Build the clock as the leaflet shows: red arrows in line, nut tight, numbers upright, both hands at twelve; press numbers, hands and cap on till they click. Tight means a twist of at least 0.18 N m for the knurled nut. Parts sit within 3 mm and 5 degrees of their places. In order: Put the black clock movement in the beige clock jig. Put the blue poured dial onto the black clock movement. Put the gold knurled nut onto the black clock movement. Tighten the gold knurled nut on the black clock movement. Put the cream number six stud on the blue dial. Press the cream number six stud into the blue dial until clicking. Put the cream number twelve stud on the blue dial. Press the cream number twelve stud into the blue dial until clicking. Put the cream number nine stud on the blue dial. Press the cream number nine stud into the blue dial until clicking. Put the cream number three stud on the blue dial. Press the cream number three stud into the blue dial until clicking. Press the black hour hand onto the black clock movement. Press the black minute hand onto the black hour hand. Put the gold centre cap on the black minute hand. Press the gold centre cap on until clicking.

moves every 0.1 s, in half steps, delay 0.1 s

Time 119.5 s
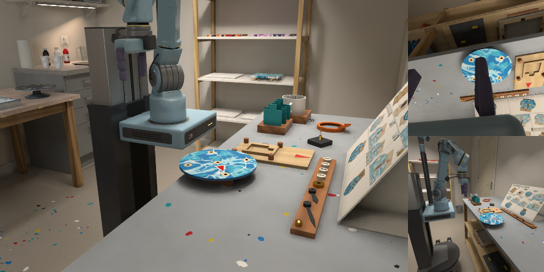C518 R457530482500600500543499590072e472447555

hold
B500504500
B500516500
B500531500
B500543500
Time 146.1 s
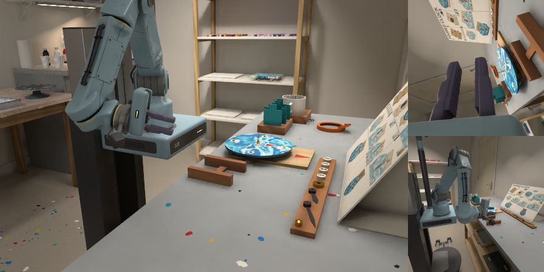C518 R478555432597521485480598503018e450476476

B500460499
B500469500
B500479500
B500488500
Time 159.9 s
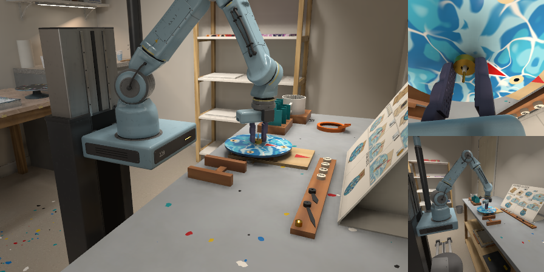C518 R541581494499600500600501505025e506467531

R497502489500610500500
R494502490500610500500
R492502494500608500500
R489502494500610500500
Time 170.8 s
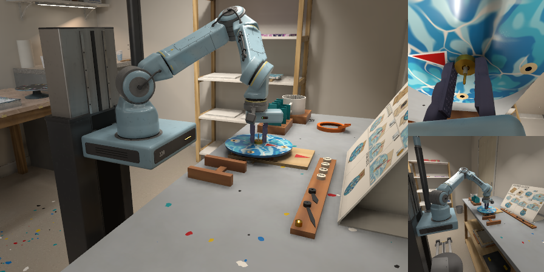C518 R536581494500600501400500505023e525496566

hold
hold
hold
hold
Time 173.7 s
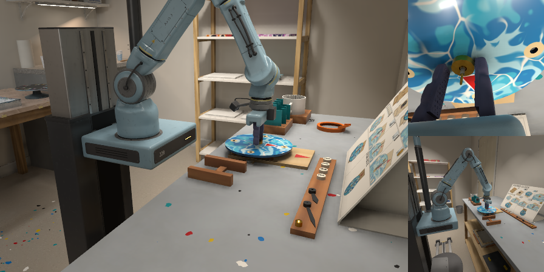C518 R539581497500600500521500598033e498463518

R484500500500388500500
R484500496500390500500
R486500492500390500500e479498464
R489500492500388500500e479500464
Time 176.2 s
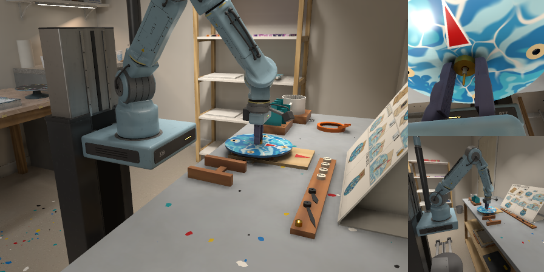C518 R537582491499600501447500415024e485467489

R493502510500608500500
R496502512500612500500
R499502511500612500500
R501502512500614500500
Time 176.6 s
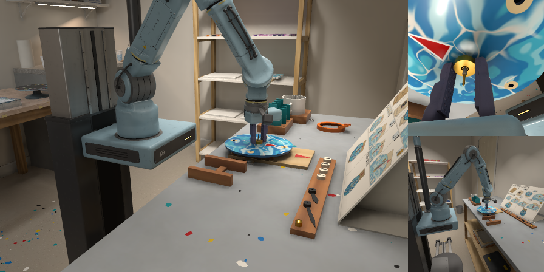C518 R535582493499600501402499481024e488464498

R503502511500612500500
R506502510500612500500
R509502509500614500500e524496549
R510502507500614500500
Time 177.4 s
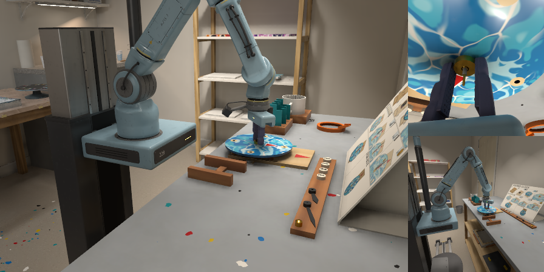C518 R538582497500600501495499600024e497463516

R511502497500614500500
R510502494500610500500
R508502493500610500500
R506502492500610500500
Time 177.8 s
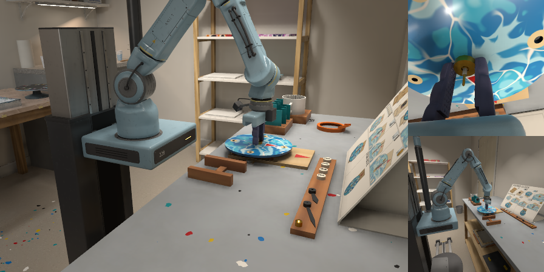C518 R541582496500600500573500569024e502465524

R503502490500614500500
R501502489500610500500
R499502488500612500500
R497502489500614500500
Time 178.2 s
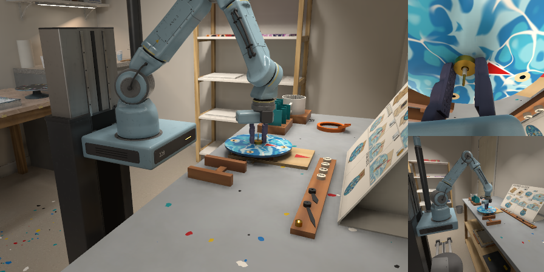C518 R541582494500600500600500490024e507468532

R494502490500612500500
R493502492500610500500
R492502494500612500500e528528545
R490502497500610500500e527530546
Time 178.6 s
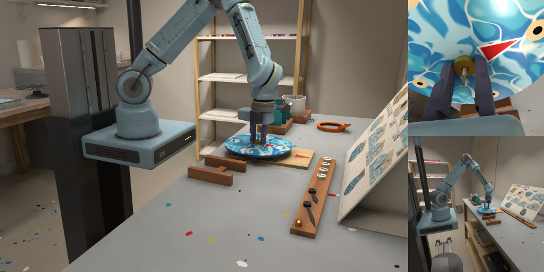C518 R540582491499600500558500418024e513473541

R489502499500612500500
R488502501500612500500
R489502503500612500500
R490502506500612500500
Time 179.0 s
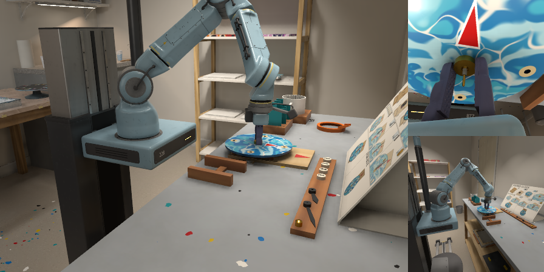C518 R538582491499600501476500403024e518480551

R491502509500610500500
R493502510500612500500
R494502511500612500500
R497502510500602500500
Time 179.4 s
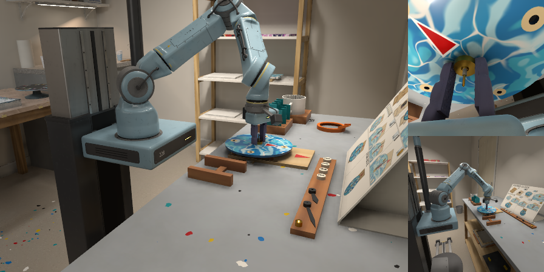C518 R536582492500600501411500455024e523490561

R500502509500588500500
R502502505500550500500
R501502503500516500500
hold
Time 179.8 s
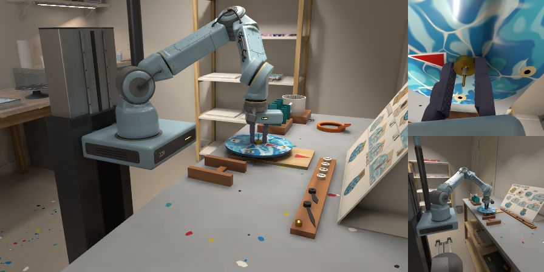C518 R536582494500600501400500505024e525496566

hold
R500502500500498500510
R500502500500498500508
hold
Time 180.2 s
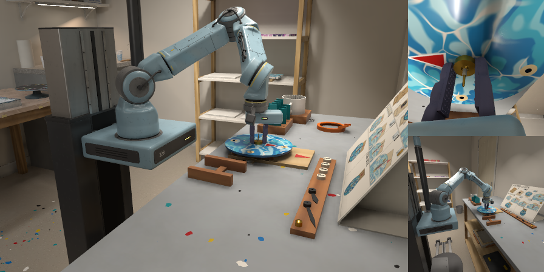C518 R536582494500600501400500506031e525496566

hold
R500500500
R497500501
R495498497500480500500
R495500493500444500500
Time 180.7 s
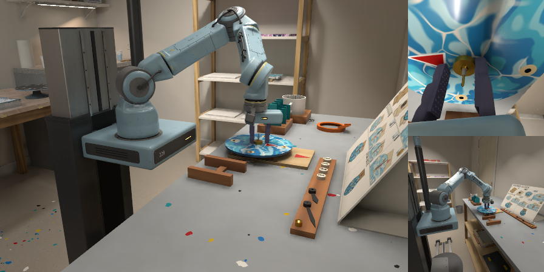C518 R535582494500600501400500503033e525495566

R499500488500416500500
R505500487500400500500
R507500488500396500500
R510500490500392500500
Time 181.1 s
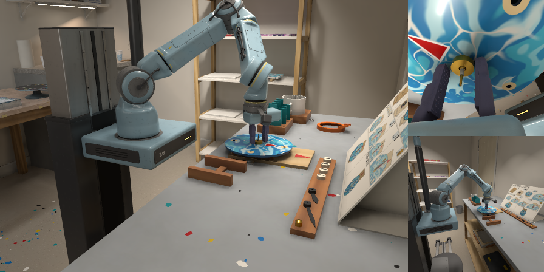C518 R536582492500600501418500442033e521485557

R511500492500392500500
R513498493500392500500
R514498496502394501500
R513500500502394501500
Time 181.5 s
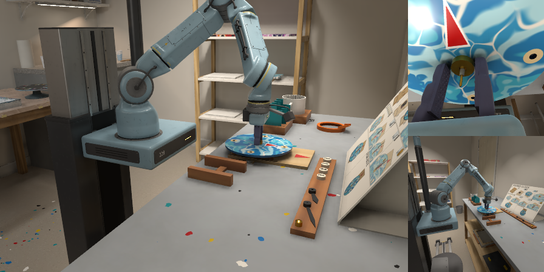C518 R538582490500600500487500401033e516477547

R514500503500394500500
R513500505500392500500
R511500508500392500500
R510500510500394500500
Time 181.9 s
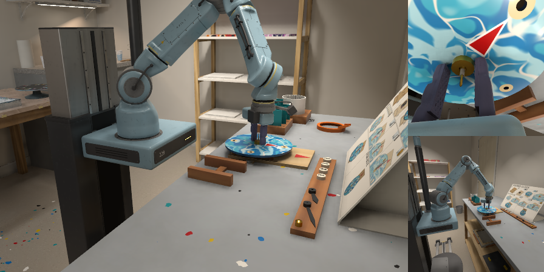C518 R541582491499600500564501423033e511471538

R508500511500394500500
R505500512500394500500
R501500514500392500500
R499498515500392500500
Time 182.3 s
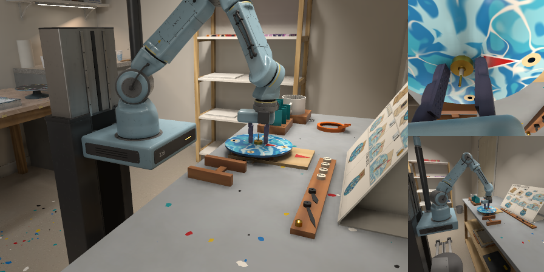C518 R542582493500600500600500494033e506467530

R495500513500396500500
R493500512500394500500
R492500511500398500500
R491500509500408500500
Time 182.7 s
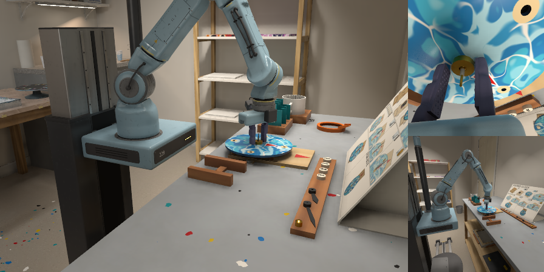C518 R541582496500600500573500568033e501464523

R491500504500434500500
R496502498500470500500
R497502496500492500467
hold
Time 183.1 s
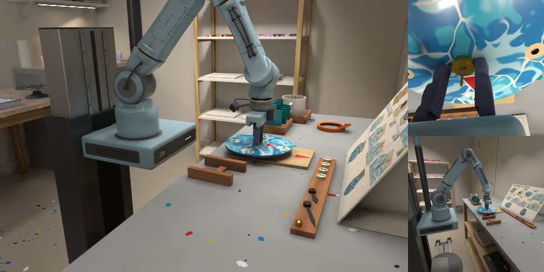C518 R540582497500600500540500592033e500464519

hold
hold
hold
hold
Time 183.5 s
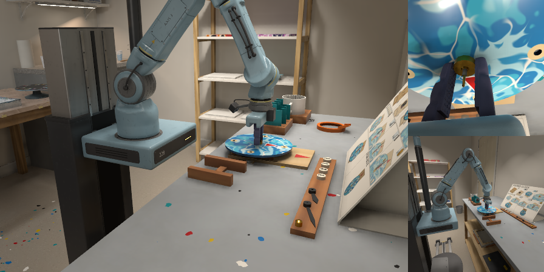C518 R540582497500600500540500591024e499464519

hold
hold
R504500497500538500500
R505500496500576500500
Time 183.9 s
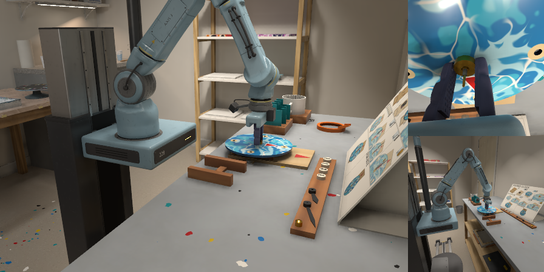C518 R540582496500600500551500586024e500464520

R506500494500594500500
R506500492502604501500
R505502491502606501500
R503500490500606500500e526516541
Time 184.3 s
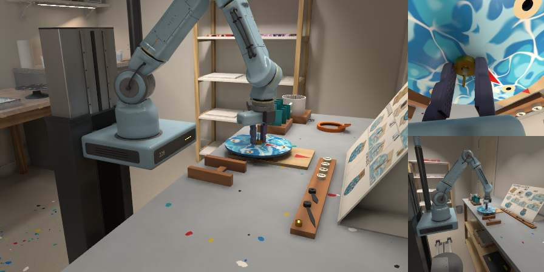C518 R541582495500600500596500526024e505466527

R501500489500606500500
R498502490500608500500
R496502491500608500500
R493502492499606502500
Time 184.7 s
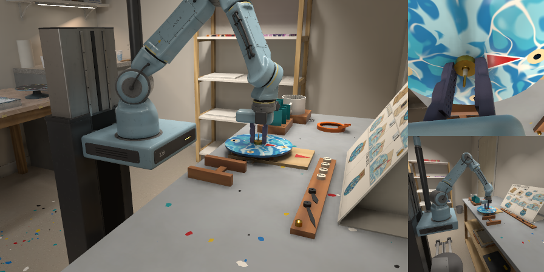C518 R541582492500600500585501447023e510470536

R492502494500606500500
R491502495500610500500
R490502497499608502500
R489502499500606500500
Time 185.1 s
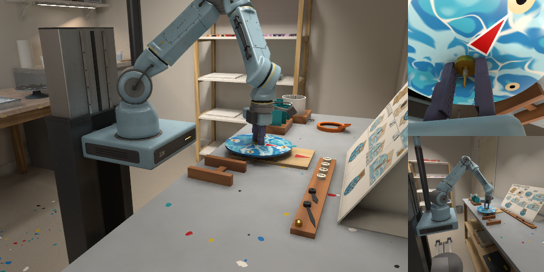C518 R539582491499600500520501402023e515475545

R490502502500610500500
R489502503500608500500
R490502506500608500500
R492502507500608500500
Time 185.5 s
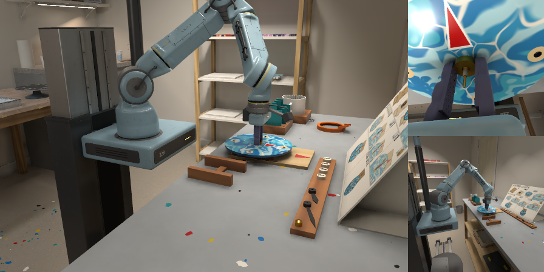C518 R537582491500600501443500418023e520483554

R494502511502604501500
R496502512502590501500
R500502509500554500500
R502502505500520500500
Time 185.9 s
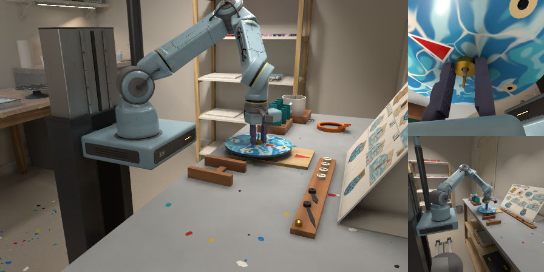C518 R536582493500600501406500466024e523490562

hold
hold
hold
R500502500500496500510
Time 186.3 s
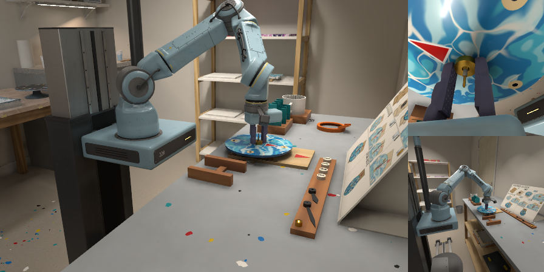C518 R536582493500600501405500469023e523491562

hold
hold
R502502501502498501500
R499500502
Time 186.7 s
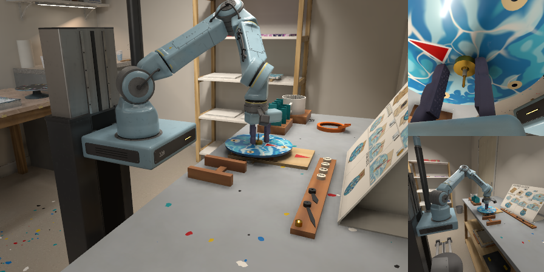C518 R536582493500600501405500468034e523491562

R496498500
R496490500
R496480498
R508476486500482500493
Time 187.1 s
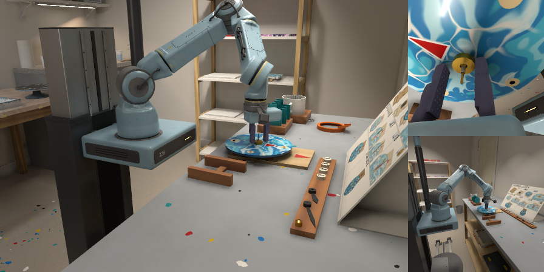C518 R535580493500600501405500468034e522489562

R526476464500452500500
R542484443500426500500
R550494431500408500500
R555502427500402500500
